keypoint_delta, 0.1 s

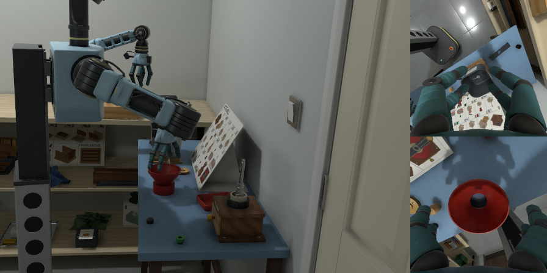R -116 539 1559, 0 100 0, -36 0 -93, 112, tips 19 -83 121, 19 83 120, -19 83 120, -19 -83 121. L -271 317 2004, 0 100 0, 42 0 91, 37, tips 19 26 131, 19 -26 131, -19 -26 131, -19 26 132. Base. Camera 653, 2 27 96, 100 -6 0

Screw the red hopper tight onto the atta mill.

R499520500501500499501500499t500500500i500501500m500500500r500500500 L500500500499500496502500504t500500500i500500500m500500500r500500500 B500500500
